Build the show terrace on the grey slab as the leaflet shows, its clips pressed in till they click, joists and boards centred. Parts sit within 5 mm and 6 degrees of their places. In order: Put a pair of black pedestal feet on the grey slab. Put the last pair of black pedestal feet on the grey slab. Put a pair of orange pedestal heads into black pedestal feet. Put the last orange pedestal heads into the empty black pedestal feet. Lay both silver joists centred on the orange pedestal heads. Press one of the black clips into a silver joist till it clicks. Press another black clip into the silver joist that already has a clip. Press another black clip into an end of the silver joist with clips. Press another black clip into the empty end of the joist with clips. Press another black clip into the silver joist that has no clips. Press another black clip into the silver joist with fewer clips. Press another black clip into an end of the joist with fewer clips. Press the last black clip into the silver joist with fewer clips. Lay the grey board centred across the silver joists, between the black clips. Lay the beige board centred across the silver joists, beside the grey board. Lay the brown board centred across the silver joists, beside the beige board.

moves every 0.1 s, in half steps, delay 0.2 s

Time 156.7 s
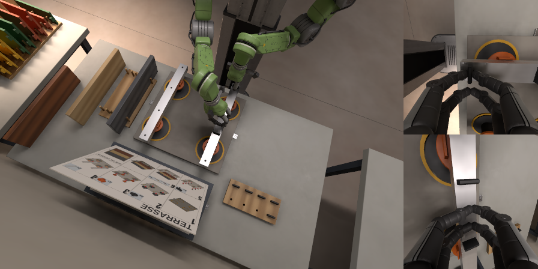C570 R532693334538591484584459464000t519497644i518508646m482507645r482496644e509654419 L547692381501600504461504408006t519509646i518487646m482494646r482507646e612642415

R497476503t500489504r500491503 L499472503t500506500i500494500m500492500r500507500
R499452503t500490503r500492502 L499450503t500506501m500491501r500508501
R500440500t500497501r500498501 L498446501i500497501
R501448502t500502500r500501500 L501454502t500502501i500501501r500504501
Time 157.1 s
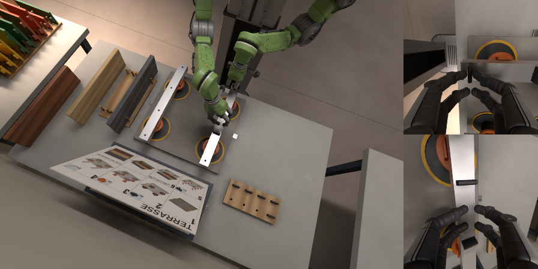C570 R532689334538591484584459464015t519484647i518514646m482515646r482485647e509653418 L547687381501600504461504408014t519513645i518483646m482489646r482511645e612639414

R501470502t500503499 L501474504i500502500
L501492502t500501500m500499500
R501498502 Lt500501500
hold
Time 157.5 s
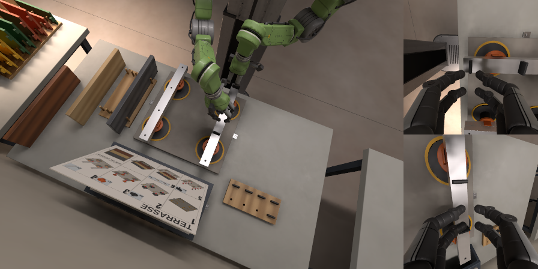C570 R532680334537591484584459464015t519484647i518515646m482515646r482484647e509651416 L547680381501600504461504408018t519516646i518482647m482484646r482516646e611636414

hold
hold
R499500503 L499500504
hold
